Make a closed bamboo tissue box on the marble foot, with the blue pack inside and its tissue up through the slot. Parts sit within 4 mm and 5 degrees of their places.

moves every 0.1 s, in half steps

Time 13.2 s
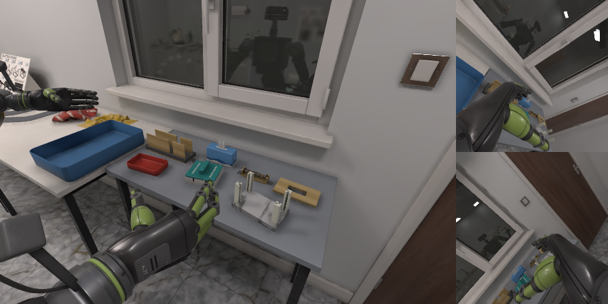C531 R479558319486513598599498515096t515488623i521606624m504606625r487607622l472604602e418616257 L382554421594499467467487407096t515512623i521394624m504394625r487393622l472396602e285609384

R498498502 L498500502
B501497500
B503491500
L502498500 B505482500
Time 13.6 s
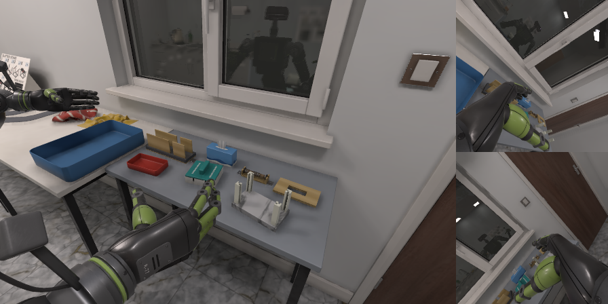C531 R480558319486513598599498515096t515488623i521606624m504606625r487607622l472604602e420616257 L383554421594498467467488407096t515512623i521394624m504394625r487393622l472396602e286609384

B508472500
B510462500
B512455500
B514449500
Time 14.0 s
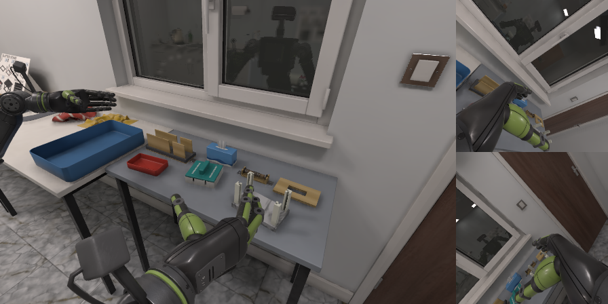C531 R498558316486513598599498514096t515488623i521606624m504606625r487607622l472604602e435616254 L401554417594499467467487407096t515512623i521394624m504394625r487393622l472396602e302609381

B516444499
B517439499
B517437500
B518436500
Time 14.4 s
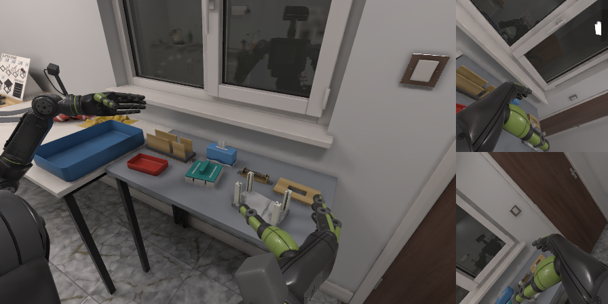C531 R526558311486513598599498514096t515488623i521606624m504606625r487607622l472604602e461616250 L429554413594499467467487407096t515512623i521394624m504394625r487393622l472396602e328609377

B518436500
B517438500
B516442500
B515446500
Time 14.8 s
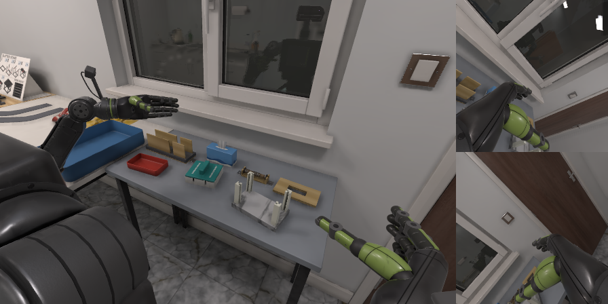C531 R553558306486513598599499514096t515488623i521606624m504606625r487607622l472604602e489616245 L456554408594499467467487407096t515512623i521394624m504394625r487393622l472396602e355609372

R496496501 B513451500
B511458500
B509467499
B507475499
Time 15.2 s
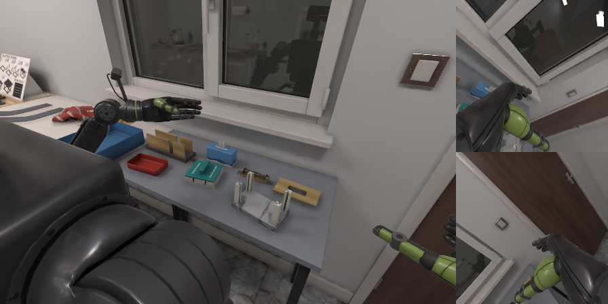C531 R570559303486513598599499514096t515488623i521606624m504606625r487607622l472604602e508616242 L474554405594499466467487407096t515512623i521394624m504394625r487393622l472396602e374609369

B505484500
hold
hold
hold
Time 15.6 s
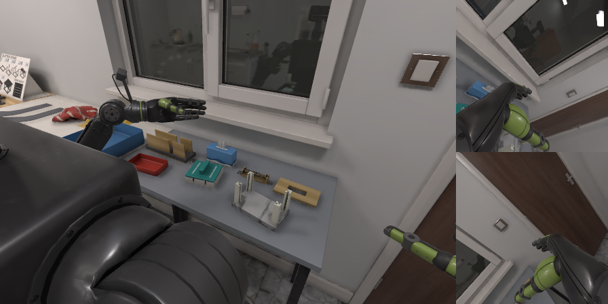C531 R572558303486513598599498514096t515488623i521606624m504606625r487607622l472604602e512616241 L475554405594498467467487407096t515512623i521394624m504394625r487393622l472396602e378609368

hold
hold
hold
hold
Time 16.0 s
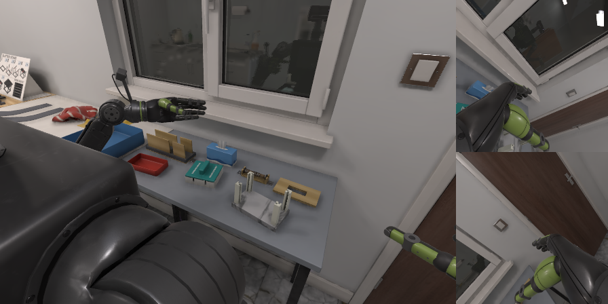C531 R573558303486513598599498514096t515488623i521606624m504606625r487607622l472604602e512616241 L476554405594499466467487407096t515512623i521394624m504394625r487393622l472396602e378609368

hold
hold
R510508522489490494500 L512520523508502512500t500489501i500511501m500512500r500512500l500509504
R522518543480480488500 L525540546515506526500
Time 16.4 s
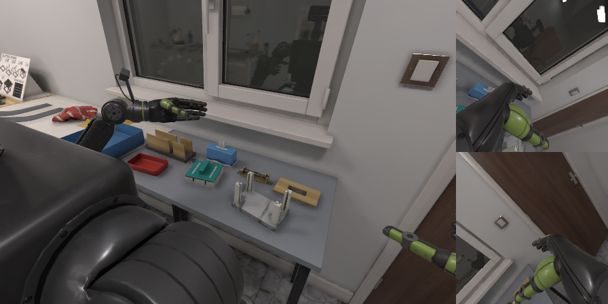C531 R574560305482518597598496519096t515488623i521606624m504606625r487607622l472604602e514615241 L477557408594506465466489407090t515506624i521401626m504400625r488400622l472401605e379608369

R527524555474476486500 L531548556516506530500t500487501i500513500m500512500r500511500l500507503
R527524555474476486500 L529548555516506530500t500497500i500499500m500501500r500506500l500504502
R526522552474478486500 L530550553518506532500t500491501i500504501m500503500r500507500l501506503
R524520552476478487500 L528548553518506532500t500496500i500505500m500505500r500504500
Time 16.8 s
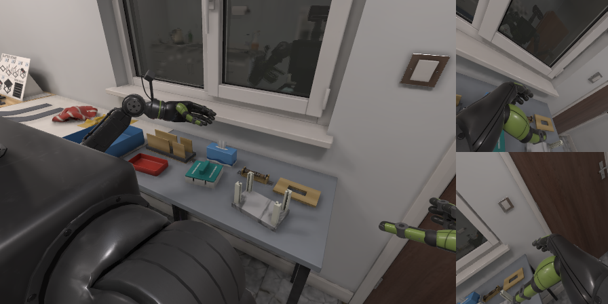C531 R580566317468538587592492538096t515488623i521606624m504606625r487607622l472604602e527608239 L484569420587531463464493407074t515496625i521408626m504407625r488410622l472408608e381600378

R524520554477478485500 L528546551518506530500i500503500m500505500r500503500
R524522554475476485500 L530548551518504530500t500499499i500502499m500504500
R524522552474478486500 L530548551518504530500t500496500i500502500
R524520552476478487500 L530548551518506530500t500484500i500509500m500505500
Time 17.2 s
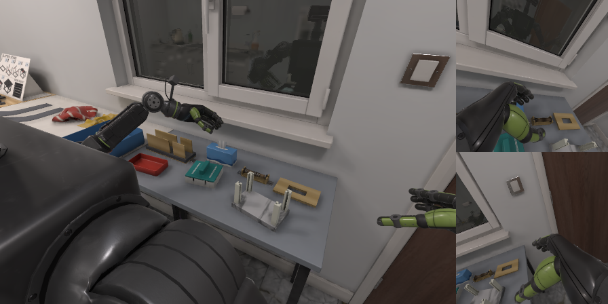C531 R585573328458557571583492555096t515488623i521606624m504606625r487607622l472604602e540599240 L490580431576555465461496408065t515492624i521412625m504412625r488412622l473410609e388592385

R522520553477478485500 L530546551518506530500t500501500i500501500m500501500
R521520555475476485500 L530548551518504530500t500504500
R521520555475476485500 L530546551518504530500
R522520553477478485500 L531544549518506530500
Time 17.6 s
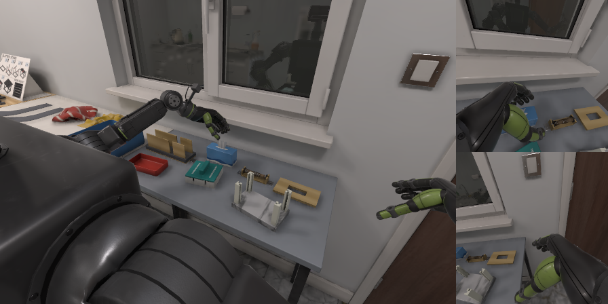C531 R590579339454573551571496571096t515488623i521606624m504606625r487607622l472604602e553585244 L497592443560575470457498410065t515493625i521413625m504413625r488412622l473410609e399584390

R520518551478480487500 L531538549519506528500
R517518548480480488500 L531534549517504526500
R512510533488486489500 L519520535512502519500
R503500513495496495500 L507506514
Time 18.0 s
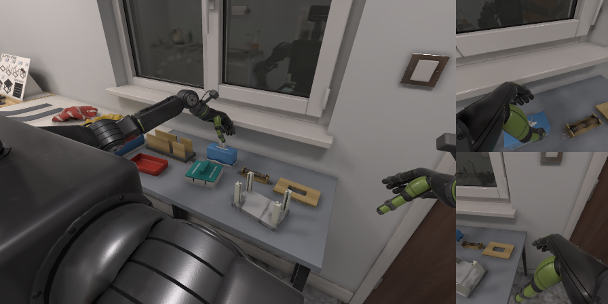C531 R594583347454582535561500579096t515488623i521606624m504606625r487607622l472604602e562571251 L502598452545586476454499411065t515493625i521413625m504413625r488412622l473410609e412574392

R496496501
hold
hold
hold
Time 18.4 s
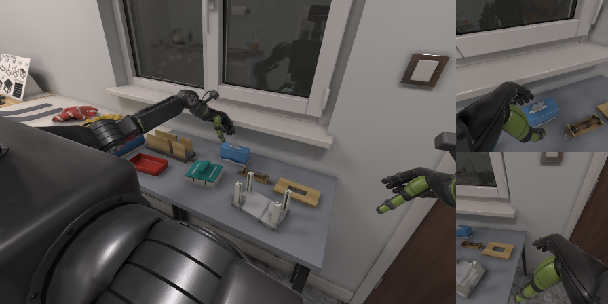C531 R594583346455582535562500579096t515488623i521606624m504606625r487607622l472604602e562571251 L502598452546586477455500411065t515493625i521413625m504413625r488412622l473410609e413574392

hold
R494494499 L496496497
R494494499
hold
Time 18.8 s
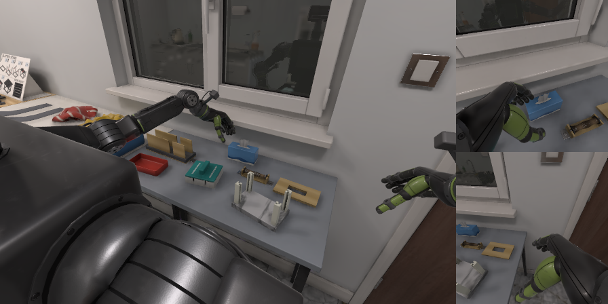C531 R594583347455582535562500579096t515488623i521606624m504606625r487607622l472604602e562571251 L502598452546586477455500411065t515493625i521413625m504413625r488412622l473410609e412574392

hold
hold
L498494498
L500486490
L505474476502502502500
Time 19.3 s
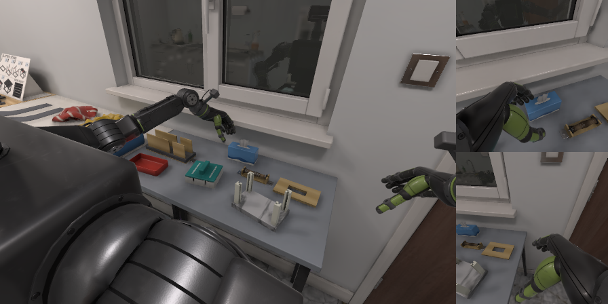C531 R594583347455582535562500579096t515488623i521606624m504606625r487607622l472604602e562571251 L502597450545586477455500411065t515493625i521413625m504413625r488412622l473410609e412574392

L508464463501504504500e495490505
L507456448503504507500e490486508
L505454436502502509500e486486507
L504456423504502511500e490486508
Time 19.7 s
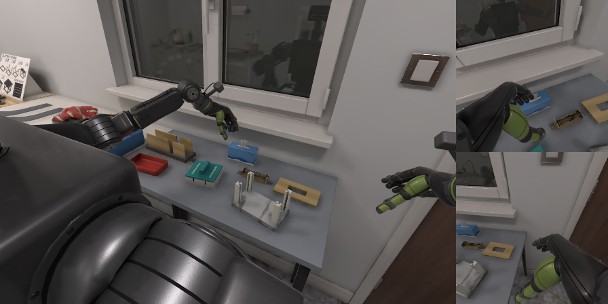C531 R594583347455582535562500579096t515488623i521606624m504606625r487607622l472604602e562571251 L504588439540589478453499412065t515493625i521413625m504413625r488412622l473410609e409572393

R496498499 L497462416503500513500e486484509
L491468414504500511500e484484509
L484474417506500511500e486486507
L481482423506498511500e489488506
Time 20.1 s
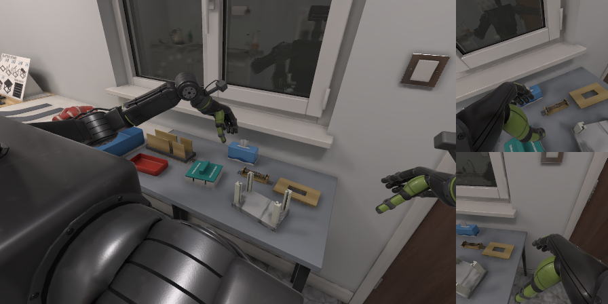C531 R593583347455582535562500579096t515488623i521606624m504606625r487607622l472604602e562571251 L502582421532593483454499411065t515493625i521413625m504413625r488412622l473410609e406570395

L479490432506496509500e491488506
L480494447505498507500e491490504
L483496462503498505500e495492503
L490496480
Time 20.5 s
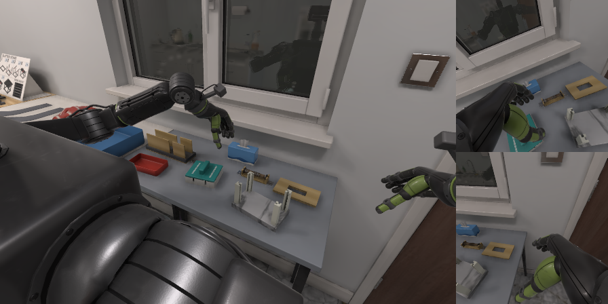C531 R593583347455582535562500579096t515488623i521606624m504606625r487607622l472604602e562571251 L499582411528595487457501410065t515493625i521413625m504413625r488412622l473410609e403568396

L493498493500500502500
hold
hold
hold
B504496500
